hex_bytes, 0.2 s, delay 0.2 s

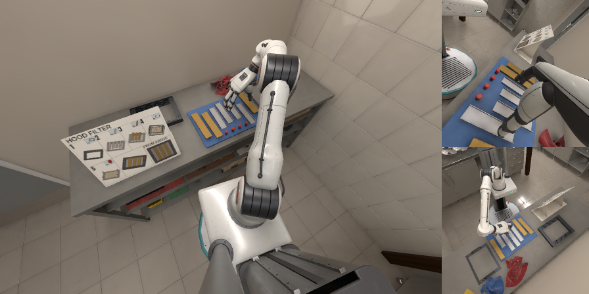R 114 651 684, 0 100 0, -88 0 -47, 136, tips 21 -16 175, 33 148 177, 9 149 178, -14 57 94, -30 56 84. Base. Camera 1640, 0 87 50, 100 0 0

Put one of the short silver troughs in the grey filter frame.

8018047FD8008008000008008008008008008008008008008008008008008008008A08537FD
